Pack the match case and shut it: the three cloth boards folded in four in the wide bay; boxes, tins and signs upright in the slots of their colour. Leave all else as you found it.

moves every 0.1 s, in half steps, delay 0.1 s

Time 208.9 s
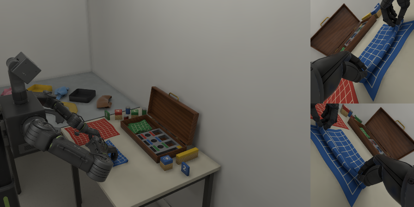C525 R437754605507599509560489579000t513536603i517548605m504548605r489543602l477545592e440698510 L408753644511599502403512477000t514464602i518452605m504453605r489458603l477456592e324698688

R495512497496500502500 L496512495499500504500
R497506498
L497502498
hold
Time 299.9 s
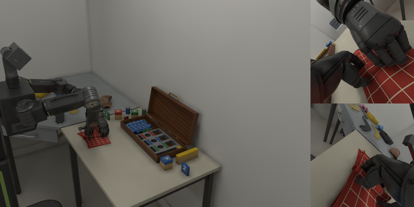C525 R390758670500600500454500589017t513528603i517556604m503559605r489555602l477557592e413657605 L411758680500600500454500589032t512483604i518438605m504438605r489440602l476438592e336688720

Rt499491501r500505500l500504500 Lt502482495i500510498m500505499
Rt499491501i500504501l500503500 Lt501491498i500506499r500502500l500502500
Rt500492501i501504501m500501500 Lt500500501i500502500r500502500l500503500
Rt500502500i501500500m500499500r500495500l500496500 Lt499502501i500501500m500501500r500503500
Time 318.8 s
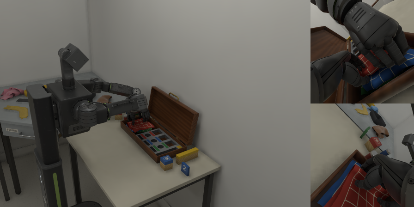C525 R460750706507599488445514583025t512521605i518558605m503559605r490559603l477560592e475673626 L478750719507599488446514583025t512479604i518442605m503442605r489441602l477440592e396688728

Ri500502500 Lr500498500l500498500
hold
R499492497m500501500 L498492499r500499500
R497484498503500499500 L497484498502500501500
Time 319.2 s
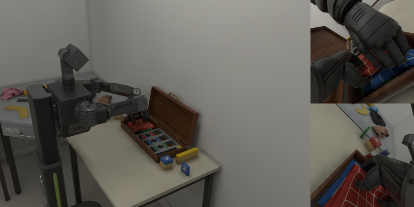C525 R460750706507599488445514583030t512518604i518561605m503560605r490561603l477563592e475674625 L478750719507599488446514583030t512482604i518439605m503439605r489439602l477437592e396689728

R497476498504500501500t501499500i500501500l500501500 L497476498504500501500t500501500i500499500m500499500r500499500l500499500
R497472498505500503500 L497470498506500502500
R498470499505500503500t500498500m501501500r500501500 L497470498507500504500t500501500i500499500r500499500
R498470499505500503500t500499500i500501500 L497470498l500499500
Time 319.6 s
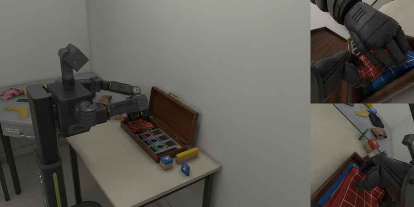C525 R459747707506599490445512583031t513517604i518561606m503561605r490562603l477564592e476672624 L478746719507599490446512583032t512482604i518438605m503438605r490438602l477437592e395687729

R498470499505500503500t500499500m500501500l500501500 L497470498505500503500t500501500i500499500m500499500r500499500
R497470498507500504500m500501500 L497470498505500503500
R497470491507506504500t500498500i500501500m500502500r500502499l500502500 L491470499505496503500t500502500i500499500m500498500r500498500l500498500
R498470474508514503500m500501500 L482468502502490501500i500499500r500499500
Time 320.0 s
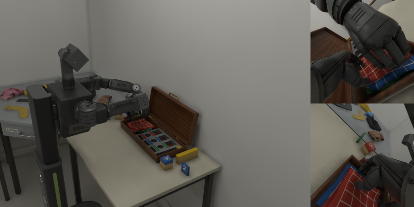C525 R459742707504600493445508583033t513517604i518562606m503562605r490562603l477565592e478670623 L478742719504600493445508583033t512483604i518438605m503437605r489437602l477436592e394684730

R500470460508522503500t500498500i500502500m500502500r500502500 L473468504500484500500t501502500i500498500r500498500
R499468451508524503500m500501500 L470466506498480499500e453474524
R498468448507526504500t500498500i500502500m500502500r500501500l500501500e520440458 L467466507498478499500t500502500i500498500m500499500r500498500l500498500
R495468449507526504500t500499500m500501500r500501500e501412472 L467466507498478499500
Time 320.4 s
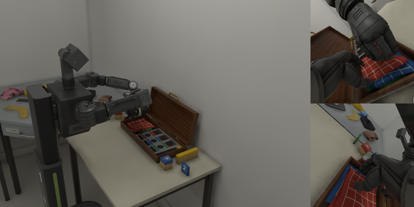C525 R459737701503600498455503589037t512515604i518564606m503564605r490565602l477566592e481662617 L474737720505600494438508578037t513485604i518436605m503436605r489435602l476434592e388680734

R496470447507526504500t500498500i500502500m500501500r500502500l500502500e476382489 L468466508498478499500t500502500m500498500
R497470446507526504500m500501500e452368507 L468466508498478499500i500499500r500499500
R502470446505528503500t500498500i500502500m500502500r500502500l500502500 L466466509498478499500t500502500i500498500m500498500r500498500l500499500
R504470447506530502500 L467468507498478499500
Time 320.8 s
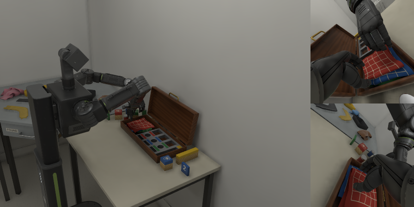C525 R458732692500600502471498596041t512513604i518566606m503566605r490567602l477568592e476639615 L468731722507600494427509568041t513487604i518434605m503434605r489434602l476432592e377675738

R504468447508528503500t500498500m500502500l500502500e453418495 L468466508498478499500t500502500i500498500m500498500r500498500l500498500
R504468447508528503500i500501500r500501500e470438480 L470466506498478499500
R504474454506524502500e489462473 L475472505498482499500
L483482501
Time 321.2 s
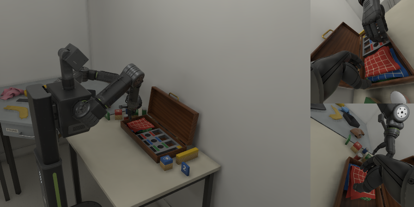C525 R459727685499600507486493599044t512511604i518567606m503568605r490568602l477570592e470626613 L463726724508599494420510559044t512489604i518432605m503432605r489432602l476431592e369671740

hold
hold
hold
hold
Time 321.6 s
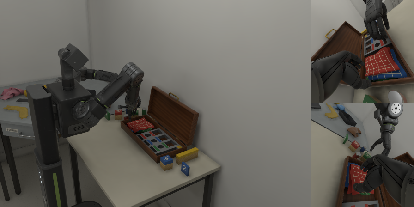C525 R459726683499600507489493599044t512511604i518567606m503568605r490568602l477570592e469625612 L462725724508599494418510557044t512489604i518432605m503432605r489432602l476431592e368671740

R515500469500510500500t500499500i500501500m500501500r500501500l500501500e521504475 L492500502500494500500t500501500i500499500m501499500r500499500l501499500
R532502444500520500500t500498500i500502500m500502500r500502500l500502500e541508445 L486502507500490500500t500502500i500498500m501498500r500498500l501498500
R548504424497528501500e554514421 L481504511502486501500
R553506415497530501500t500498500i500502500m500502500r500502500l500502500e555520409 L480504513502486501500t500502500i500498500m500498500r500498500l500498500
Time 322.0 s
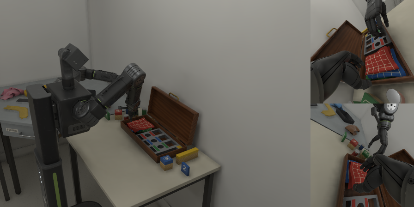C525 R462726679500600508496492600046t512510604i518569606m503569605r490569602l477572592e472625608 L461725725509599494417510554047t512490604i518431605m504431605r489431602l477429592e367671740

R553506413497530501500e551524404 L477504513501486503500t500502500
R553506413497530501500t501498500i500502500m500502500r500502500l500501500e546526401 L477504513501486503500t500502500i500498500m500498500r500498500l500498500
R552506414497530501500e541530398 L476504515501484503500
R552506414497530501500t500498500i500502500m500502500r500502500l500501500e536536394 L477504513502484501500t500502500i500498500m500498500r500498500l500498500
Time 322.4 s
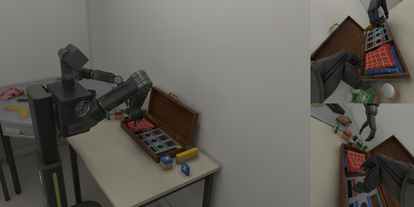C525 R471727665500600507513493599050t512508604i518571606m503571605r490571602l477573592e481629592 L457726728508600495412509547051t512492604i518429605m504429605r489429602l477427592e362670740

R552506414497532501500t500498500r500502500e530540393 L477504513502484501500
R552506414497532501500t500498500i500502500m500502500r500502500l500502499e522540390 L477502513501486503500t500502500i500498500m500498500r500498500l500499500
R553506415496532499500t500498500e515544390 L478504515501486503500
R550506416497530501500t500498500i500502500m500502500r500502500l500502499e506546392 L477504516501486503500t500502500i500498500m500498500r500498500l500499500
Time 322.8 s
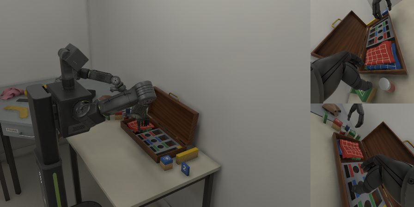C525 R480728651501600506531495595054t513506605i518572606m503573605r490573602l477574592e487635574 L454727731507600497408508539054t512494604i518427605m504427605r489427602l477425592e358669740

R552506417497530501500e498548394 L477504513502484501500
R550506416497530501500t500498500i500502500m500502500r500502500l500504499e491548394 L476504515502484501500t500503500i500498500m500498500r500498500l500498499
R550506416497532501500t500498500e484550396 L476504515503484502500
R552506417497532501500t500497500i500503500m500502500r500502500l499505498e478550402 L476506515502484504500i500498500m500498500r500498500l500497499
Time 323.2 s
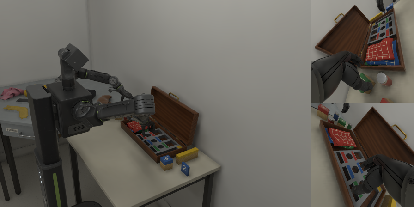C525 R489729637501600504547496588058t513504605i518574606m503575605r490575602l477575592e487643555 L450728733506600498405507531058t512496604i518425605m504425605r489425602l477425592e354669740

R549510422497530501500t500498500m500502500r500502500e476556413 L475510517501484503500t500502500i500498500r500498500
R546514430497528501500t500498500i500503500m500503500r500503500e475560421 L472514517501482503500t500502500i500497500m500498500r500497500l499496499
R544516433497528501500t500498500m500502500l500503499e474562430 L470518521501480503500m500498500
R545516436497528501500t500497500i500502500m500502500r500502500l500504498e472560436 L467520521501480503500t500502500i500498500m500498500r500498500l500498499
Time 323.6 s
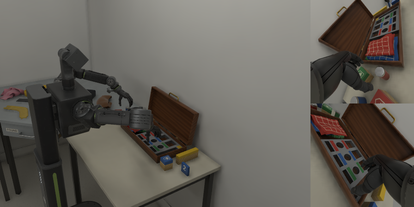C525 R497731625501600503561497579063t513502605i518577606m503577605r490578602l477576591e483652539 L446730736505600499402505522063t512498604i518423605m504423605r489422602l477422591e350669740

R545518436497528501500t500498500e471556443 L467520521501478503500t500502500m500498500l500498499
R544518436497526501500t500498500i499502500m500502500r500502500l499503499e469552449 L468520520501478503500t500503500i500498500m500498500r500498500l500497499
R545518436498526499500m500502500e469546453 L468520520499478504500m500498500
R544518436498526499500t500498500i500502500m500503500r500503500l499504498e471540460 L468520520499480504500t500502500i500498500m500498500r500498500l500496498
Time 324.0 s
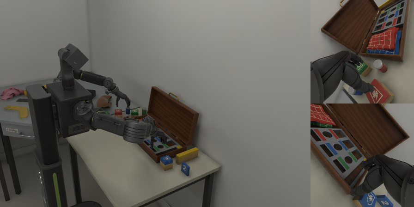C525 R505734615500600501573499569068t512499605i518580606m503579605r489580602l477579590e478662529 L441733740503600500400503509068t512501604i518421605m504421605r489420602l477421590e345669739

R544518436497528501500r500502500e474532466 L467518521501480503500i500498500m500498500r500498500
R544518436499528502500t500498500i500502500m500502500r500502500l500503499 L467520521501480503500t501502500i500497500m500497500r500497500l500497499
R544518436499528502500 L467520521501478503500
R542516439499526502500m500501500r500501500 L468518520501480503500
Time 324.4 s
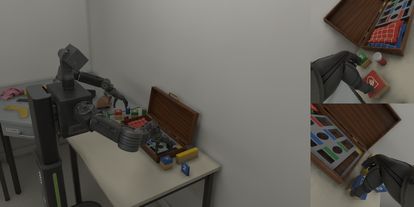C525 R513738603500600501584500555073t512497604i518582606m503582605r489582602l477581589e472669521 L435737744501600500400501496074t513503604i518417605m504418605r489417602l477419589e340671738

R530510455498518499500 L477512513501486503500t500501500
R516504475498510499500 L487506506
hold
R499500497
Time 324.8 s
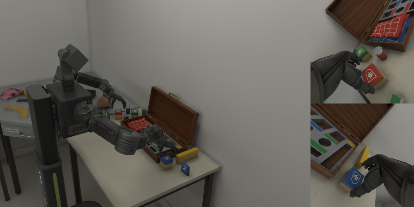C525 R517739598500600500588500548074t512496604i517583606m503582605r489583602l477582589e470670520 L432739746500600500401500490075t513504604i518417605m504417605r489417602l477418589e339671737

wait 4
R497500501
hold
hold
R497498501
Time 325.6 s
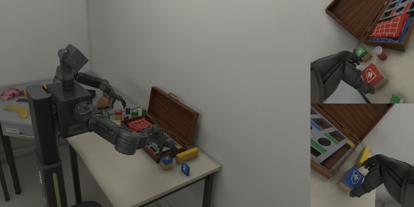C525 R517739598500600500588500548074t512496604i517583606m503582605r489583602l477582589e470670520 L432739746500600500401500490075t513504604i518417605m504417605r489417602l477418589e338671737

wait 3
R498512499 L498512499t500499500i499501500r500501500
R498524499t500501500i500499500m500499500r500499500l500501500 L498524499m500501500l499500500
R498534499t500505501i500498500 L498534499t500499500l499500500
R497536501t500502500i500499500m500498500r500498500l500499500 L498538499t500499500r500502500l500501500e517504504
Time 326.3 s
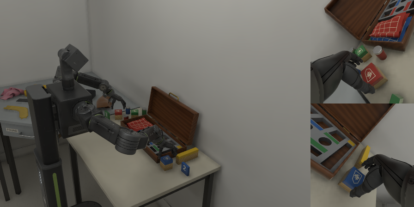C525 R517742598500600500588500548073t512497605i517582606m503582605r489582602l477582589e471670521 L432741746500600500401500490073t513503604i517418605m504418605r489418602l477418589e339672738

R497534501t500504500i500499500m500499500r500499500e510508511 L498534499t500494501i500503500m500502500e516502501
R497528501t500508501i500497501m500498500r500498500l500498501 L497528498t500498500i500502500m500502500
R498526499t501500500i501500500m500499500r500499500l500500501 L498524499t500496500r500501500
R499522497t500505500i500497500m500498500 L498522499t500490500i500505500m500503500
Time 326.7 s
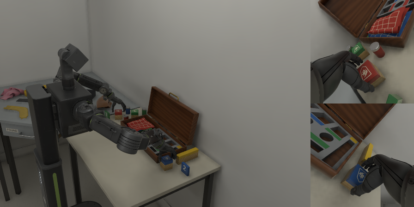C525 R517747598500600500588500548064t513503605i517580606m503580605r489581602l477581589e473671522 L432747746500600500401500490068t513500605i517420605m504420605r489419602l477422590e341672738

Rt500495499i500501499m500499500l500501500 L498516499t500501500i501500500m500501500
R498506499t500501500m500499500l500501500
Rt500495500i500501500m500501500l500501500 Lm500499500
Rt500499500i500498500m500498500r500498500l500498501 Lt500502500i499500500m499500500r500503500l499499500
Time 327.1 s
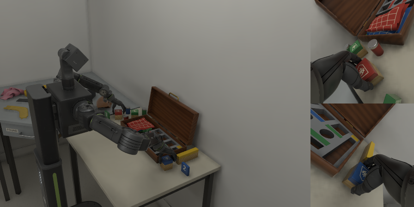C525 R517749598500600500588500548065t513502605i518579605m503579605r489580602l477581589e473672523 L432749746500600500401500490065t513498605i518421605m504421605r489420602l477422590e342673738

Rt500503500m500499500 Lt500495500i499503500m500502500
Rt500500499i500499500m500498500 Lt500499500i500502500r500502500
Rt500502500i500499500r500499500 Lt500497500i500502500
Rt500508500i500495500m500496499r500497500l500497501 Lt500491500i500505500m500504500r500502500l500502501
Rt500501500i500501500m500500499 Lt500501500i500501500m500501500
Rt500507500i500497500m500498500 Lt500495500i500504500m500503500
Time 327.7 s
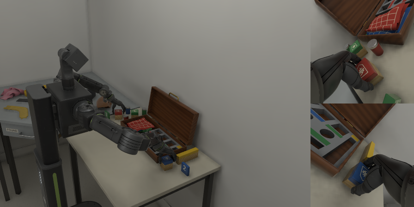C525 R517750598500600500588500548057t513506605i518575605m503576605r490577602l477578591e473672523 L432750746500600500401500490057t513494605i517425605m503424605r489423602l476422591e342673738

Rt500497500i500500499 Lt500503499i500499500m500501500
Rt500500499i500498500m500497501r500498500l500498501 Lt500500499i500502500m500503500r500503500l500502501
Rt500500499m500499500r500497500 Lt500499500i500502500m500502500
Rt500507500i500497501m500498500r500495500l500496501 Lt500492500i500506500m500503500r500505500l500504501
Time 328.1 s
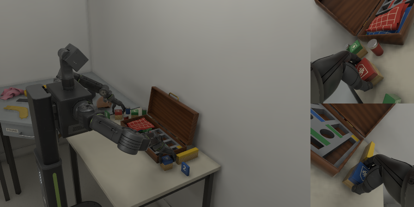C525 R517750598500600500588500548056t513506605i518575605m503574605r490575602l477576591e473672523 L432750746500600500401500490056t513495604i517426605m503426605r489425602l476424591e342673738

Rt500502500i500496500m500496500l500497500 Lt500497500i500503500m500503500r500503500
Rt500506500m500498500r500495500l500497500 Lt500494500m500502500r500505500l500505500
Rt500513499i500494500m500497500r500499500l500498500 Lt500488499i500506500m500503500
Rt501520498i500493500m500497500r500498500 Lt501481498i500509500m500504500
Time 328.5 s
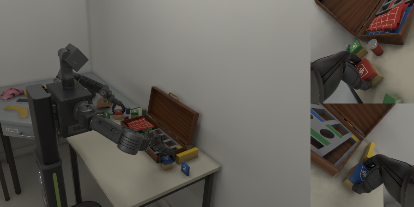C525 R517750598500600500588500548051t513509604i517572605m503572605r489571602l477571592e473672523 L432750746500600500401500490051t513492605i517428605m504428605r489430602l477430592e342673738

Ri500492500
Rt501519497i500490499m500494499l500498500 Lt500481497i500511499m500506499l500502500
Rt500518497
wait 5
L499498502
hold
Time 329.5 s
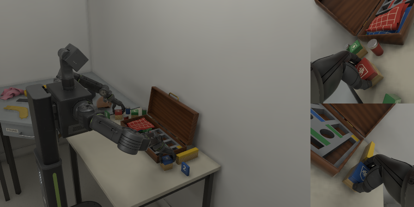C525 R517750598500600500588500548049t513511605i518572605m503572605r489572602l477569592e473672523 L432750746500600500401500490049t513491604i517429605m503429605r489429602l476432592e342673738

hold
L498498499
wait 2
R498488499 L498488499
R498476499 L498476499
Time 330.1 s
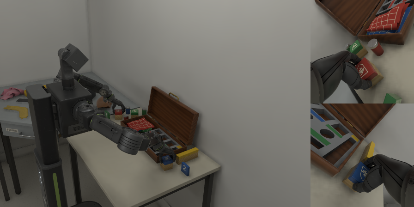C525 R517750598500600500588500548049t513511605i518572605m503572605r489572602l477569592e473672523 L432750746500600500401500490049t513491604i517429605m503429605r489429602l476432592e342673738

R498466499 L498466499
R498462499 L498462496
R499458502 L502458497500498500500
R497456505 L505454496500496500500
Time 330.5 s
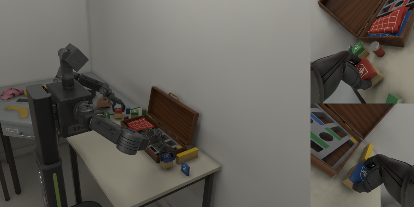C525 R517744598500600500588500548049t513511605i518572605m503572605r489572602l477569592e471671521 L432745746500600500401500490049t513491604i517429605m503429605r489429602l476432592e340671738

R497454508 L506454494
R496454507 L507452493500496500500
R497452505t499518497 L507452493500496500500
R498454511 L509454489500496500500
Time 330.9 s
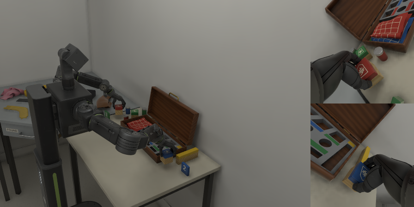C525 R517738599500600500588500548049t513511605i518572605m503572605r489572602l477569592e471670520 L433738745500600500401500488049t513491604i517429605m503429605r489429602l476432592e339670738

R497466537 L524466478500492500500
R498480565500498500500 L543480464500490500500
R499490585e558482572 L555490452500488500500e558492514
R501494594e563480579 L562494450501488498500
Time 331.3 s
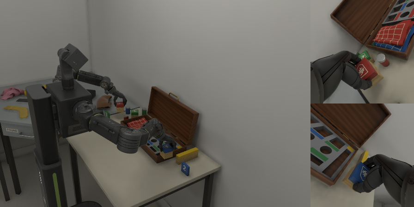C525 R516732606500600500588500548049t513510605i518572605m503572605r489572602l477569592e476668526 L438732741500600500401500483049t513491604i517429605m503429605r489429602l476432592e344669739

R498492597500498500500 L561492447501488498500
R497492596 L561492444499486497500
R498492597501498498500 L561492444498486499500
R498494597 L561494444500486500500
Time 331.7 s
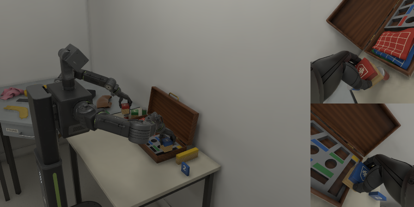C525 R517731622500600499587501549049t512510605i518572605m503572605r489572602l477569592e485665540 L448731733500600500403500476049t513491604i517429605m503429605r489429602l476432592e355669740

R498494597503498499500 L562494445500488500500e582496499
R497494596 L561494447501488498500e583496497
R496496590500498500500 L552494453501488498500
R492500585 L544496459501490498500
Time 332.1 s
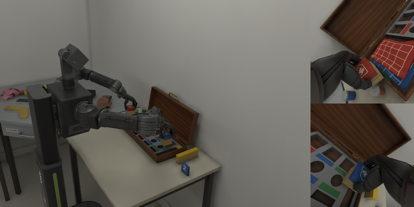C525 R517731636499600500587501550049t512510605i518572605m503572605r489572602l477569592e490665551 L458731725500600500405500469049t513491604i517429605m503429605r489429602l476432592e365668740

R491502580 L537498465500490500500
R489502579e513500583 L535498468498490499500
R490504577e509500578 L535496468498490499500
R490504577e506502583 L535496468501492498500
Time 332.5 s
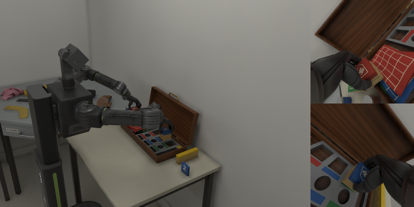C525 R516732650499600499586501550049t512510605i518572605m503572605r489572602l477569592e493665565 L465731719500600500407500464049t513491604i517429605m503429605r489429602l476432592e374669739

R490504577 L535498468501492498500
R491504573 L533498471501492498500
R492510552 L524498478
R496516528 L512498486500496500500
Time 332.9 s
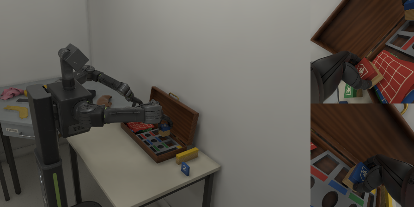C525 R515733663499600499586501550049t512510605i518572605m503572605r489572602l477569592e494665578 L471731714500600500409500459049t513491604i517429605m503429605r489429602l476432592e382669737

R497522508
R497526501
R497526498
R498524499
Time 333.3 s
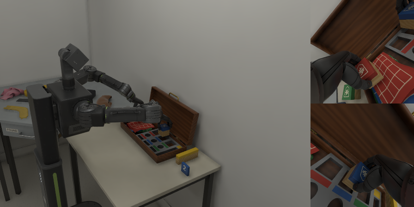C525 R514736667499600499586501550049t512510605i518572605m503572605r489572602l477569592e494668582 L473731713500600500410500457049t513491604i517429605m503429605r489429602l476432592e384670736

R498518499
hold
hold
hold
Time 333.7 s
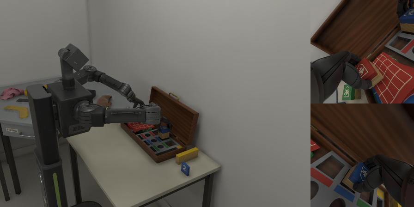C525 R514740667500600499586501550049t512510605i518572605m503572605r489572602l477569592e494670583 L473731713500600500410500457049t513491604i517429605m503429605r489429602l476432592e384670736

hold
R499500497
R501502496
R501504496
R501506496
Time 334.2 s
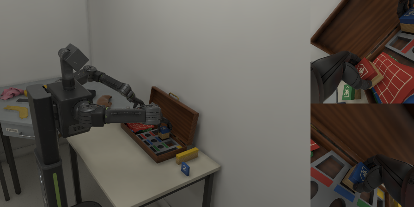C525 R515740666500600499586501550049t512510605i518572605m503572605r489572602l477569592e494670583 L473731713500600500410500457049t513491604i517429605m503429605r489429602l476432592e384670736

R499508497
R499510497
R497510498
R497510498
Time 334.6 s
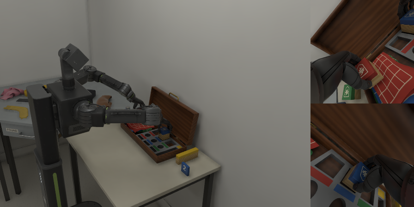C525 R515742666500600499586501550049t512510605i518572605m503572605r489572602l477569592e494671583 L473731713500600500410500457049t513491604i517429605m503429605r489429602l476432592e384670736

R497514498e499504509 Lt499482497r501503500
R498518499
R498522499
R498518499
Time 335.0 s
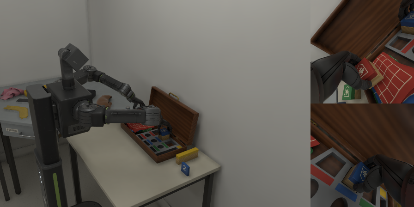C525 R515744666500600499586501550049t512510605i518572605m503572605r489572602l477569592e493672583 L473731713500600500410500457049t512491604i518429605m503429605r490429602l476432592e384670736

R498512499
R498508499t502519497i499490500
R498506499
R499506497
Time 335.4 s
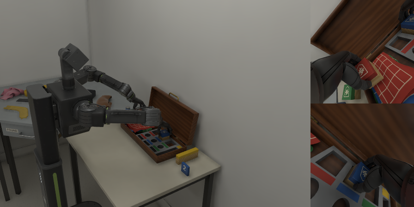C525 R515747666500600499586501550049t512510605i517572605m503572605r489572602l477569592e493673584 L473731713500600500410500457049t512491604i518429605m503429605r490429602l476432592e384670736

hold
hold
Lt501481498
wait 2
R498500499t500509499i500495500m500497500r500499500
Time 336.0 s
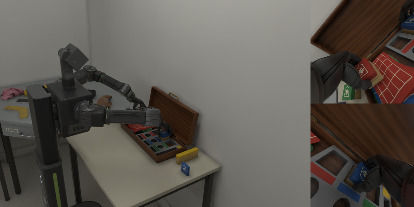C525 R515748666500600499586501550049t513510605i517572605m503572605r489572602l477569592e493674584 L473731713500600500410500457049t512491605i518429605m503429605r490429602l476432592e384670736

Rt499500500i500500501m500499500r500500501
Rt500499500i500501500m500501500r500501500l500501500
Rt500499500i500501500m500502500r500502500l500502500
R497500498m500501500
Rt500499500i500502500m500502500r500502500l500502500
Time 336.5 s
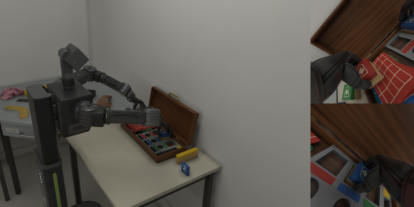C525 R515748666500600499586501550053t513508604i517574606m503574605r489574603l477571592e493674584 L473731713500600500410500457049t513491605i518429605m503429605r490429602l476432592e385670736

Rt500498500i500503500m500502500l500502500
R498498496l500502500
Rt500495500i500502500m500502500r500502500l500503500
Ri500500499m500501500
R497498498i500499500l500504499 Lt502481497i499510499r500503499
hold
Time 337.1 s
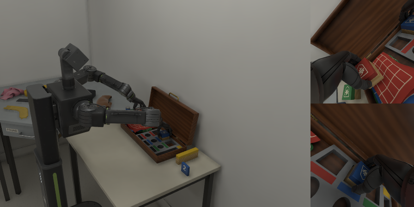C525 R514748666500600499586501550060t513504605i517576605m503577605r489576603l477575592e493674584 L473731713500600500410500457049t513491605i518429605m503429605r490429602l476432592e384670736

hold
hold
R498486499
R498474499t500499500l500501500
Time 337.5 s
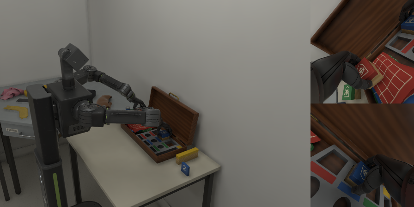C525 R514748666500600499586501550061t513503605i517576606m503577605r489577603l477577591e493674584 L473731713500600500410500457049t514491605i517429605m503429605r490430602l476432592e384670736

R498462499
R498460499 Lt499482497
R497460498
R499460494t500501500m500499500r500499499 L499498497
